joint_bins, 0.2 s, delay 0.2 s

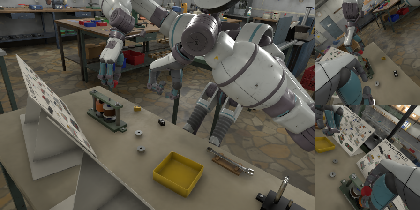R joints -7 130 44 128 78 -45 60, 649 -146 174, 1 0 -100, 94 35 1, 23, tips 21 34 153, 31 80 154, 5 74 154. L joints 100 44 -43 109 102 -91 -28, 649 125 204, 1 -1 -100, -1 100 -1, 5, tips 24 -40 133, 26 -77 135, 8 -54 93. Torso joints 348. Base. Camera 1151 532 514, -67 -57 -47, -67 74 7

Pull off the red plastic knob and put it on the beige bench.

126 114 119 142 107 126 135 16 128 132 125 128 126 126 128 127 128 128 128 128 128 128 128 128 11 128 128 128 128 128 128 128 128 128 128 128 128 128
